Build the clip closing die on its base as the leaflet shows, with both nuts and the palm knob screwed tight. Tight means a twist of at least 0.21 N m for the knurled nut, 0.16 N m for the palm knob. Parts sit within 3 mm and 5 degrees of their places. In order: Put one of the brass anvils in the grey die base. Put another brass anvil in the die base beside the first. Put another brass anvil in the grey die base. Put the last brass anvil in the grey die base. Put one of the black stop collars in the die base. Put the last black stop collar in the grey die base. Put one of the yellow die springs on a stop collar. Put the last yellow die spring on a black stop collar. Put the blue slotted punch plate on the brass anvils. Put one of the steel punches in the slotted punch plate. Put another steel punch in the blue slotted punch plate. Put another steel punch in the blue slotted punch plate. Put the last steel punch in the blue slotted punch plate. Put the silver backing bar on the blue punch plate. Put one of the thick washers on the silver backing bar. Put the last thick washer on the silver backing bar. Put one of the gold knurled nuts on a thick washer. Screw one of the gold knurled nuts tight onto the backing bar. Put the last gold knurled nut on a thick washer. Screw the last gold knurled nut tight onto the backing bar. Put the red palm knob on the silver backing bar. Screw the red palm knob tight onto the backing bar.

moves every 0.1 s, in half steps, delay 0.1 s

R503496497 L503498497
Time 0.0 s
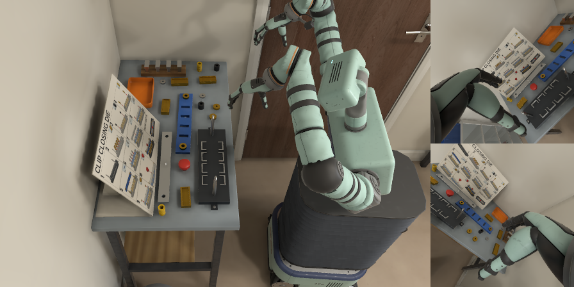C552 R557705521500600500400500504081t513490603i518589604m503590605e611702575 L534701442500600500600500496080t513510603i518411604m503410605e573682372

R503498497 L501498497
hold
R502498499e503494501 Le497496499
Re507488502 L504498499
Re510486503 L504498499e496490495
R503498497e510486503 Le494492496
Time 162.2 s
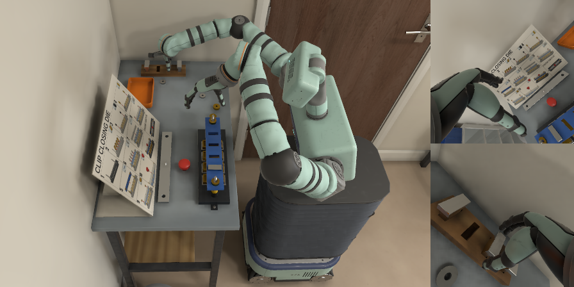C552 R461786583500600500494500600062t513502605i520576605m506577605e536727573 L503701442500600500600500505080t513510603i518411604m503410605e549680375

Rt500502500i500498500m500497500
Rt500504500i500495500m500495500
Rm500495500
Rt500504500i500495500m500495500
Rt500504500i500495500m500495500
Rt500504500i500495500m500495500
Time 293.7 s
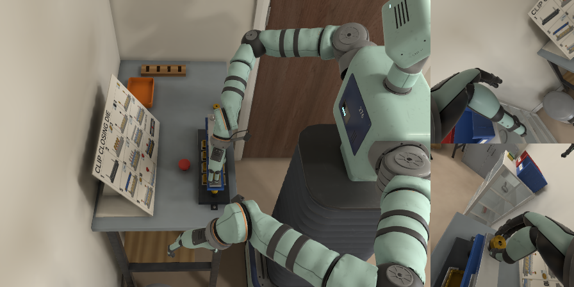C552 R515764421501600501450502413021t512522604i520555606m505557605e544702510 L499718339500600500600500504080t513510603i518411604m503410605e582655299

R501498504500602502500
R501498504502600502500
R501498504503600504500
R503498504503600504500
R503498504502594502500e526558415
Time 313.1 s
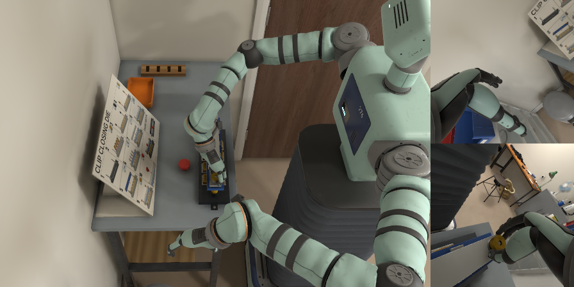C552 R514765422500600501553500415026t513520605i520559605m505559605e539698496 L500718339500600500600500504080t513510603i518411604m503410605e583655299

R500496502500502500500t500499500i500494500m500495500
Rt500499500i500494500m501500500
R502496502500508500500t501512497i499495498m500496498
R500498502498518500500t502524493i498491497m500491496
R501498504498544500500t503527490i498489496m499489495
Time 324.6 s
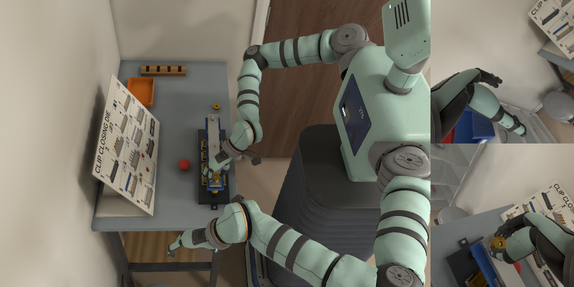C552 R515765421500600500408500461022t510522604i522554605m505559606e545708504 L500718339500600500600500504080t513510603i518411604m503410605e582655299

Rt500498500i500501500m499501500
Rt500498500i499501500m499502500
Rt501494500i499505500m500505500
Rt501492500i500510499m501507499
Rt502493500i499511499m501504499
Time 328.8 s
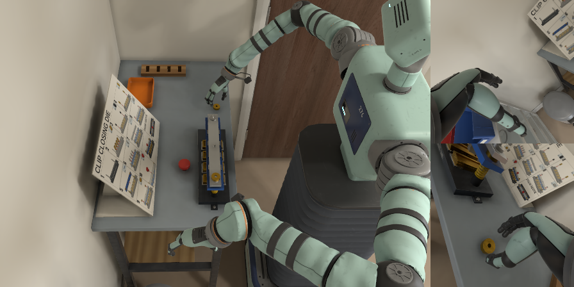C552 R516788530501600500415501447045t512510604i520568606m506569605e588696553 L499718339500600500600500504080t513510603i518411604m503410605e582655299

hold
hold
hold
hold
R500496498
hold
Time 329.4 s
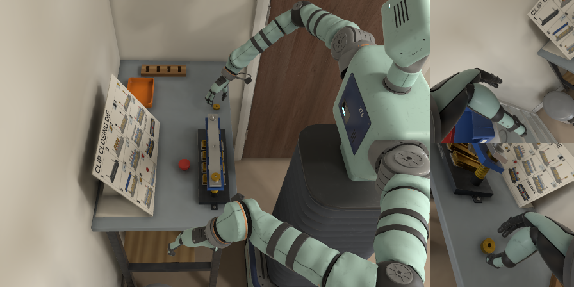C552 R515788530500600500415500447045t512510604i520568606m506569605e588696553 L500718339500600500600500504080t513510603i518411604m503410605e582655299

R502496498
hold
hold
R502514500
R502530498
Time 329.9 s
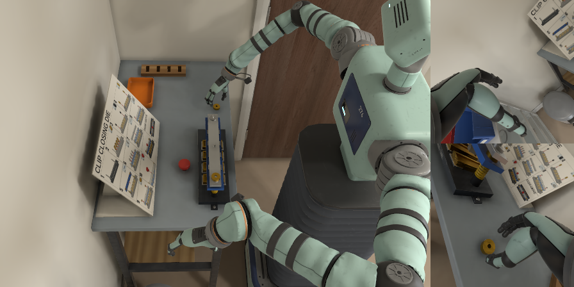C552 R515789530500600500415500447045t512510604i520568606m506569605e588697553 L500718339500600500600500504080t513510603i518411604m503410605e582655299

R502532498
R502526500
R502514500500500500500
hold
hold
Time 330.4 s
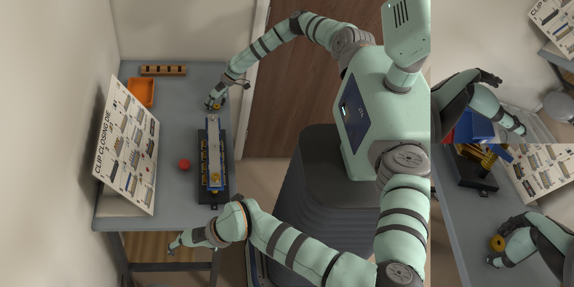C552 R515795529500600500415500447045t512510604i520568606m506569605e588703551 L500718339500600500600500504080t513510603i518411604m503410605e582655299

hold
Rt501506500i500495500m500495500
hold
Ri500495500m500495500
Rt500504500i500494500m500495500
Rt500503500i500494500m500495500
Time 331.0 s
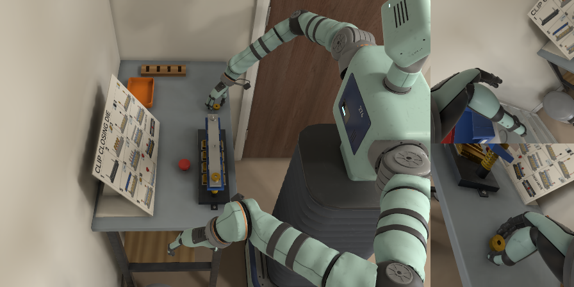C552 R515795529500600500415500447033t513516604i520562606m506562605e588703551 L500718339500600500600500504080t513510603i518411604m503410605e582655299

Rt500503500i500494500m500495500
Rt500503500i500494500m500495500
Rt500503500i500494500m500495500
Rt500499500i500499499m500495500
Rt500503500i500497499m500499500
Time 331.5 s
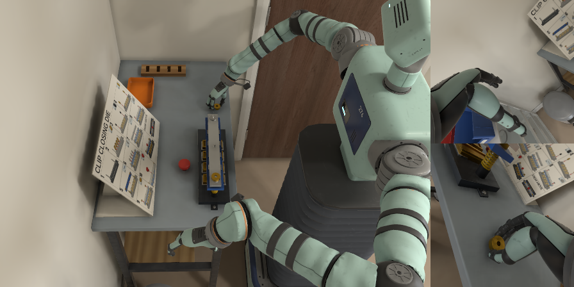C552 R515795529500600500415500447025t513518604i520555606m506556606e588703551 L500718339500600500600500504080t513510603i518411604m503410605e582655299

Rt501511498i499494498m500497498
Rt502519495i499491498m499494497
Rt501515496i499492498m499495498
Rt501515497i499491498m500494498
Rt501514497i498490497
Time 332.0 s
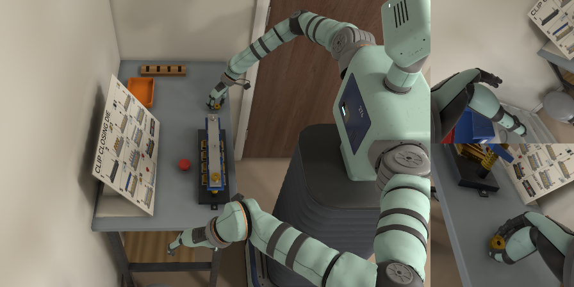C552 R515795530500600500415500447022t513520604i520555606m505555605e588703551 L500718339500600500600500504080t513510603i518411604m503410605e582655299

hold
Rt502515496
R502488500500498500500t502516496i499490497m499494498
R502470500500494500500
R500454502500484500500t502517495m500493498e502474510
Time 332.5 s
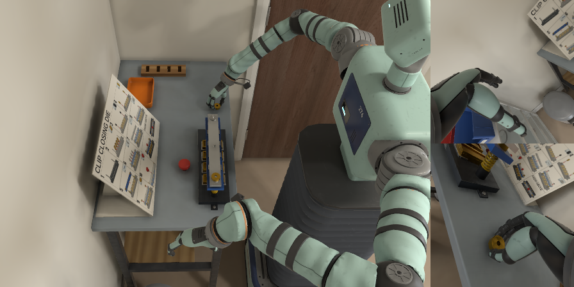C552 R515793530500600500416500445022t512520604i520554605m505554605e588701552 L499718339500600500600500504080t513510603i518411604m503410605e582655299

R501448504500472500500i498489497e503480507
R502448510498464500500t503519494i498488496m500493497e505488505
R500454512498462500500t503520494m499492497
R498458513498462500500
R496460513498462498500m500492497
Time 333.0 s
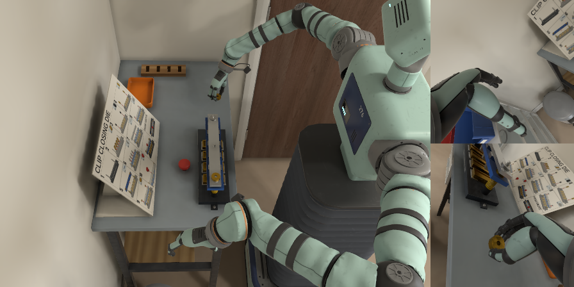C552 R515780532500600499438499422021t513521604i521554606m505554605e589698553 L500718339500600500600500504080t513510603i518411604m503410605e582655299

R494462511498462498500
R492464512498462498500
R491464508500462498500
R489466506500462498500
R487466505500464498500
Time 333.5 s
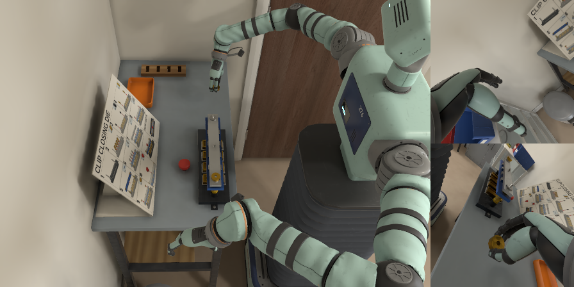C552 R513771535502600498470498405021t513520604i521554605m505554605e581698550 L500718339500600500600500504080t513510603i518411604m503410605e582655299

R486466501500464500500
R485468499500462500500
R483470495500462498500e450514465
R482470493500462498500e450516461
R484472491500462498500e447506459
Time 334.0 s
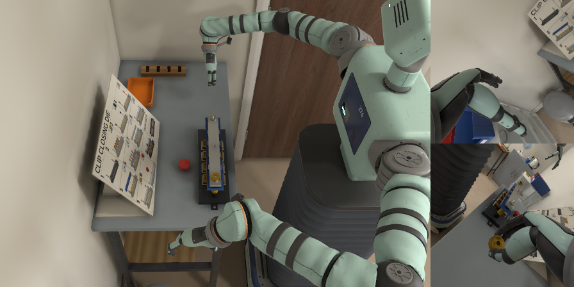C552 R508763535503600497506497400021t513520604i521554605m505554605e569700543 L500718339500600500600500504080t513510603i518411604m503410605e582655299

R485474487500462498500e448500455
R487474484502462500500e449496457
R488476480502464500500e453492458
R490478478502464500500e455492460
R491480475502462500500e460492461
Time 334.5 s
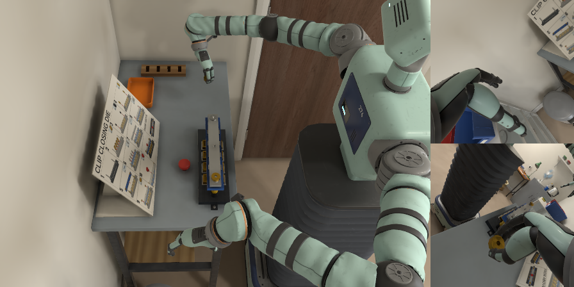C552 R504757531504600498540497409021t513520604i521554605m505554605e557698533 L500718339500600500600500504080t513510603i518411604m503410605e582655299

R492482471502462500500e464492464
R495484466500462500500e471492469
R501486463500462500500
R505490462500462500500
R506492458500464500500
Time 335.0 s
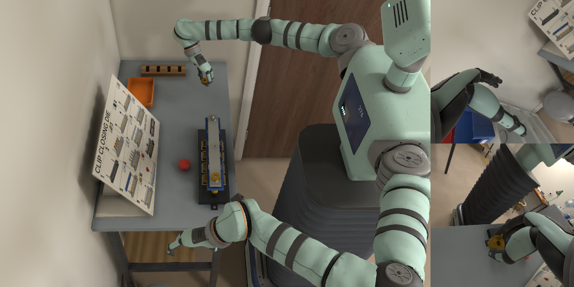C552 R502754522504600500571497429021t513520604i521554605m505554605e551697526 L499718339500600500600500504080t513510603i518411604m503410605e583655299

R508494456500464500500
R509496453500462500500
R513498453500462500500t504520494m500493497
R515498452500464500500e492498491
R515500450498464500500e490492490
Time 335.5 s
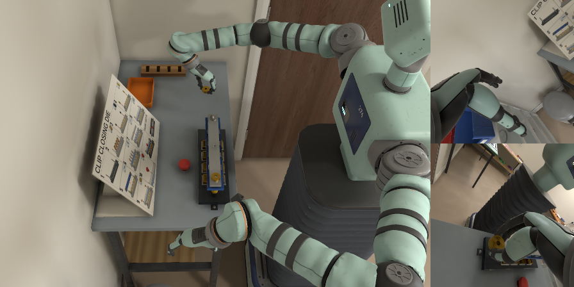C552 R504754509503600502591498459021t514520604i521554605m506554605e550697524 L499718339500600500600500504080t513510603i518411604m503410605e583655299

R517502450498462500500e489494488
R517504452498462502500e489494488
R518506456498464502500e491498487
R520508457498466500500e491500485
R521510459498466500500e491502485
